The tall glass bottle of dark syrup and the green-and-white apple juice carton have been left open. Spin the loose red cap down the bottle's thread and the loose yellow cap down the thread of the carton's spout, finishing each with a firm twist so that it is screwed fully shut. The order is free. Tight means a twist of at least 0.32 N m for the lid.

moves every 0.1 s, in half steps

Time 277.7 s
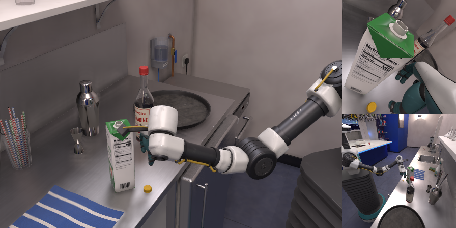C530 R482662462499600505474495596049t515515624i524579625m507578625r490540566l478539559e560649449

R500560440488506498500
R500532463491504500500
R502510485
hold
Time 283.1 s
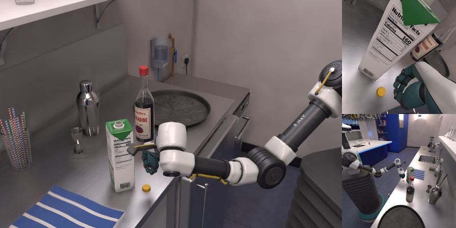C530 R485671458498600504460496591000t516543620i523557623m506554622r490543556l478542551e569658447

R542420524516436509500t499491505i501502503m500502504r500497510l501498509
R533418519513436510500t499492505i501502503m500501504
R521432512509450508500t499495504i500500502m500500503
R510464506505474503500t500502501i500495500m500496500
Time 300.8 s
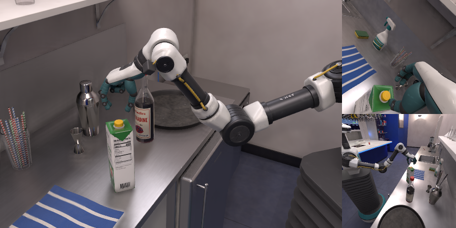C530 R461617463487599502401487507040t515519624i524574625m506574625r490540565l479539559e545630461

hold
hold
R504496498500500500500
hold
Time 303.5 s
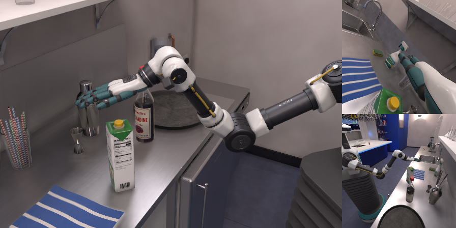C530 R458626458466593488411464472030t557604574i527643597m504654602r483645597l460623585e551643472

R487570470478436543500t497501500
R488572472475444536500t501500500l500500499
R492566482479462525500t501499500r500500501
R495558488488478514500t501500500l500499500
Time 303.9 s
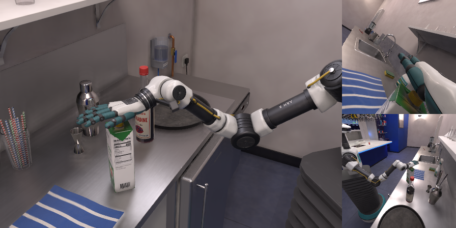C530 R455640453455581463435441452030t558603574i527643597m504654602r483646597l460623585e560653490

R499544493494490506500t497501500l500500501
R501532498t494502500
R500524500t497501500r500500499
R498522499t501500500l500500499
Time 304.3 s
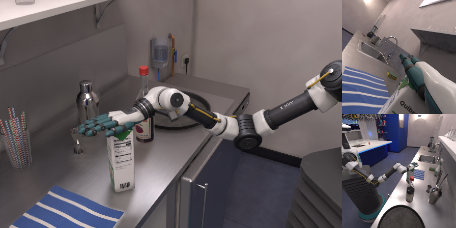C530 R454646452454580460437439451028t553605574i527643597m504654602r483645598l460623586e563655492

R499524497r500500499l500500499
R496528500499508497500l500500499
R489534503499528497500l500499501
R483536506497548498500t501499500l500499501
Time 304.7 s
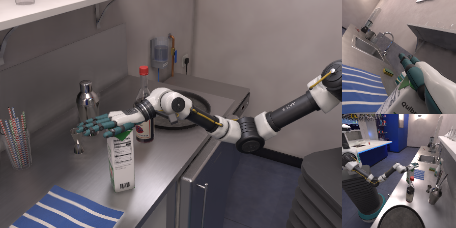C530 R453646454450580467432440458029t556604574i527643597m504654602r483645597l461620589e563656489

R481538510496558500500l500502497
R481540512496562500500
R483542513496562500500t500500501l499504495
R483544513496562500500
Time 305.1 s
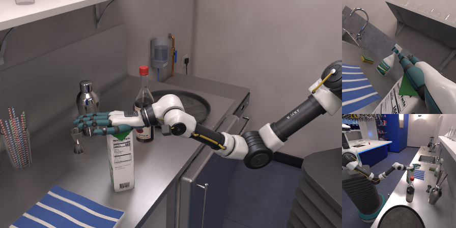C530 R450646458441580490421440490030t557603574i527643597m504654602r483645597l461620588e566661474

R487544515497564501500
R490544517497568501500
R490542517496568502500
R492538518498564503500t500500499l500499501
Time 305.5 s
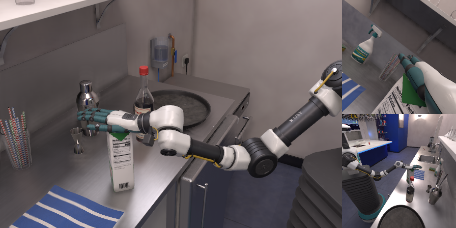C530 R449646462443581515423441525030t556604575i527643597m504654602r483645597l460621588e565659461

R496526516500554504500l500502497
R500512512500540504500
R503500506
R505480503
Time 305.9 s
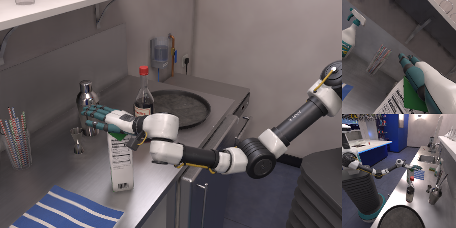C530 R449646465448581527430441541030t556603574i527643597m504654602r483645597l461620588e562655456

R506454501
R505438499
R506456497500502504500
hold
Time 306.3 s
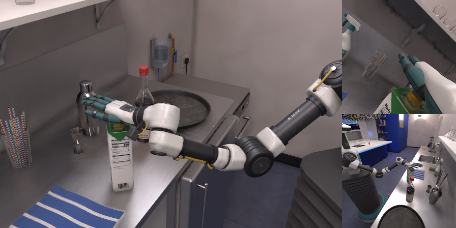C530 R449638465447580528432440541030t556603574i527643597m504654602r483645597l461621588e561652455

hold
R503496499
R503494502
R508488518500498500500
R513482542500496500500
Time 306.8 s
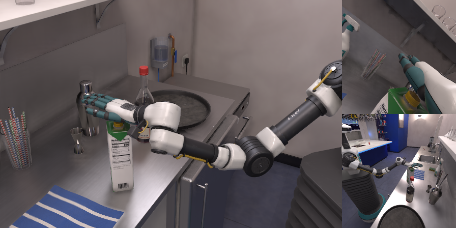C530 R449637467446580527432440541030t556603574i527643597m504654602r483645597l461621588e561653456

R519472571500494500500
R524466592500494500500
R526460600500494500500
R528462601500492500500
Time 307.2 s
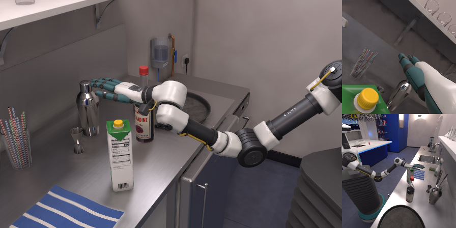C530 R453631486445580524430440538030t556603574i527643597m504654602r483645597l461621588e560655470

R527462598502492501500
R526462600502492501500
R526460600500494500500
R528460601500494500500l500499501
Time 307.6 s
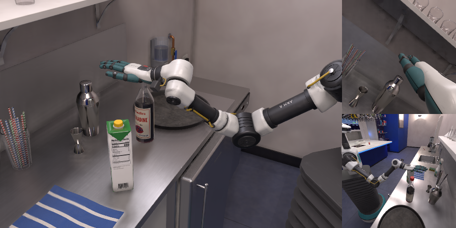C530 R458624507444580522428440534030t556603574i527643597m504654602r483645597l461621588e562654493

R527462598500492500500l499502497
R527462598500492500500
R523466585500494500500
R518472561500496500500
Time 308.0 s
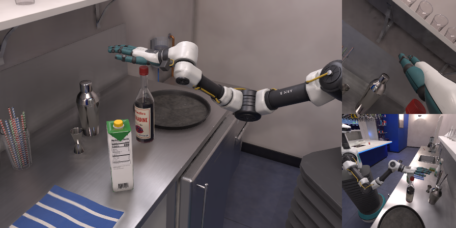C530 R462618526443580519426440530030t556603574i527643597m504654602r483645597l460621588e569644520

R512484532
hold
R501496498
hold
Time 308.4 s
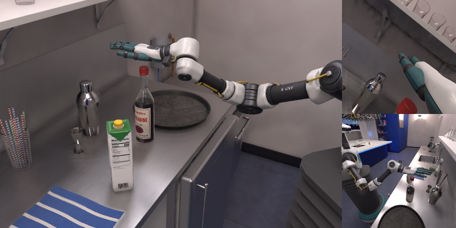C530 R462616529443580519426440530030t556603574i527643597m504654602r483645597l460621588e572641526

hold
R502520501
R503544499
R503552499
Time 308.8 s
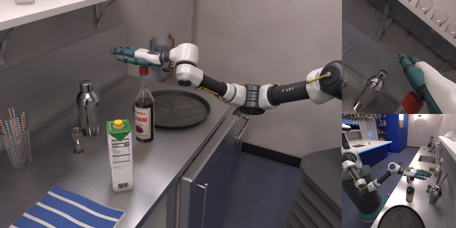C530 R462623529443580519426440530030t556603574i527643597m504654602r483645597l460621588e574642527

R503544499
R503532499
R501524498
R501518498
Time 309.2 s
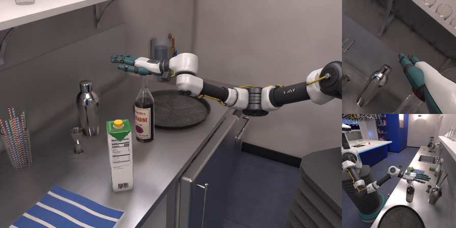C530 R462629529443580519426440530030t556603574i527643597m504654602r483645597l460621588e577645527

R498520499l500499501
R498522499l500502497
R496528500
R494532506499512502500
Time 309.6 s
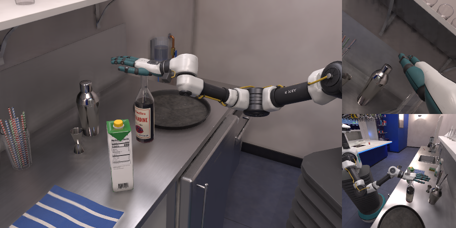C530 R463630529443580519425440529030t556603574i527643597m504654602r483645597l461620589e577645527

R493536512498528503500
R494540519498556503500
R496544528498580503500
R500546528498592503500
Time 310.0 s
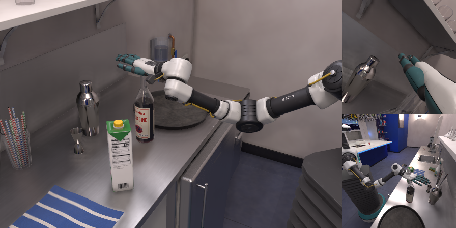C530 R464630534456581539443441557030t556603574i527643597m504654602r483645597l461621588e567650510

R507548527500596504500
R509540521502582504500
R491502495500482500500
hold
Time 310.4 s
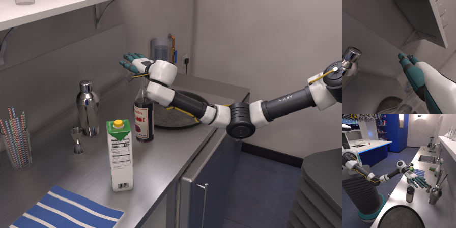C530 R465630537468583546456444571030t556603574i527643597m504654602r483645597l461621588e557646496

R493502496
hold
hold
R500502491
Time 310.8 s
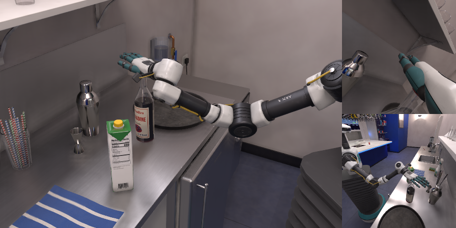C530 R464630536464582545453443567030t556603574i527643597m504654602r483645597l461621588e560649500

hold
R501500498
hold
R501490498
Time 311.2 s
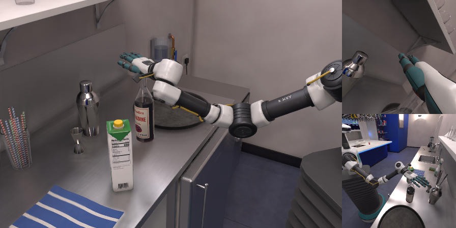C530 R464630536463582545453442567030t556603574i527643597m504654602r483645597l461621588e560649500

R502476497
R502460497l500499501
R504450498l499502497
R505460499
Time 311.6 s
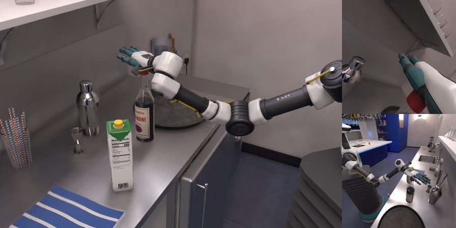C530 R464623536463581545453442567030t556603574i527643597m504654602r483645597l461620589e558646499

R505478499
hold
hold
R510466494
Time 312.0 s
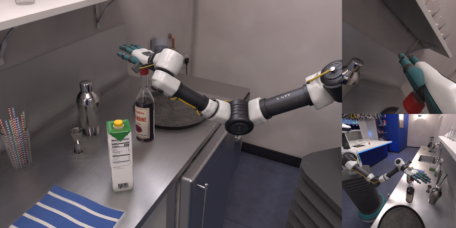C530 R464621536464581545453442567030t556603574i527643597m504654602r483645597l460621588e557645499

R523438488498498499500
R550428478495498497500
R575442469494500494500
R592454465492500493500
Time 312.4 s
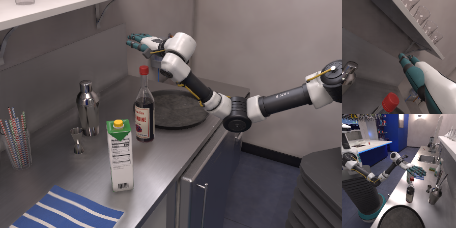C530 R475609532465584542451445568030t556603574i527643597m504654602r483645597l460621588e555643500

R593464463492500493500
R578470468492500493500
R555480476494500494500
R530488487
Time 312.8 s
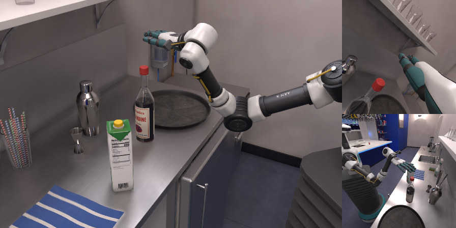C530 R488605527467586538449450570030t556603574i526643597m504654602r483645597l460621588e556643501

R513494494
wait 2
Rl500499501
Rl500502497
R504494498
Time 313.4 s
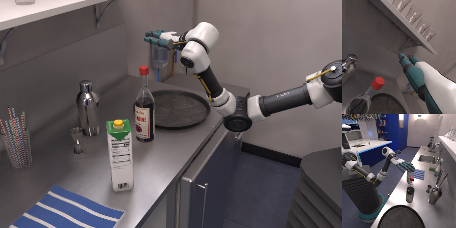C530 R490604526468587538449451570030t556603574i527643597m504654602r483645597l461620589e556643501

hold
R502494497
hold
hold
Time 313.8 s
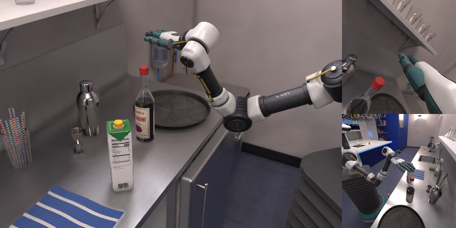C530 R489604526468587538449451570030t556603574i527643597m504654602r483645597l461621588e556643500

hold
hold
hold
hold
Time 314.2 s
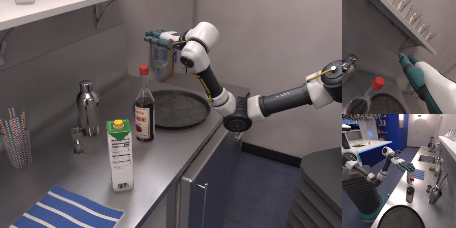C530 R489604526468587538449451570030t556603574i527643597m504654602r483645597l461621588e556643500

hold
hold
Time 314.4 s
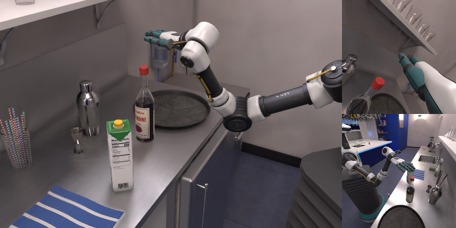C530 R489604526468587538449451570030t556603574i527643597m504654602r483645597l461621588e556643500

hold
hold
hold
hold
hold
hold
Rl500499501
Rl499502497
hold
hold
hold
hold
hold
Rl500502497
done
